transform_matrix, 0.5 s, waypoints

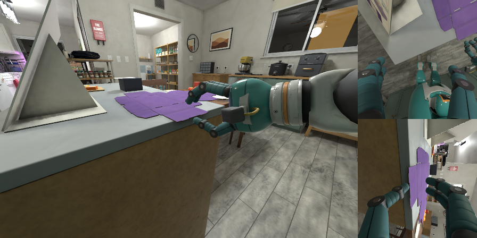R 453 -105 162, 79 54 -29, 24 17 96, 34, tips 0 -26 145, 12 25 147, -12 25 147. L 411 156 365, 0 0 -100, 0 -100 0, 126, tips 0 75 145, 12 -74 147, -12 -74 147. Base. Camera 194 -16 252, 91 -16 -38, -17 -98 0
right matrix: -0.562 0.236 0.793 0.453 0.827 0.168 0.536 -0.105 -0.007 0.957 -0.290 0.162; gripper: 0.034; thumb: 0.000 -0.026 0.145; index: 0.012 0.025 0.147; middle: -0.012 0.025 0.147
left matrix: 1.000 -0.001 0.002 0.411 -0.001 -1.000 0.001 0.156 0.002 -0.001 -1.000 0.365; gripper: 0.126; thumb: 0.000 0.075 0.145; index: 0.012 -0.074 0.147; middle: -0.012 -0.074 0.147
base: 0.000 0.000 0.000

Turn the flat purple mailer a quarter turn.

right matrix: -0.562 0.242 0.791 0.450 0.827 0.171 0.535 -0.094 -0.006 0.955 -0.297 0.154; gripper: 0.031; thumb: 0.000 -0.023 0.145; index: 0.012 0.022 0.147; middle: -0.012 0.022 0.147
left matrix: 1.000 -0.001 0.002 0.411 -0.001 -1.000 0.000 0.156 0.002 0.000 -1.000 0.366
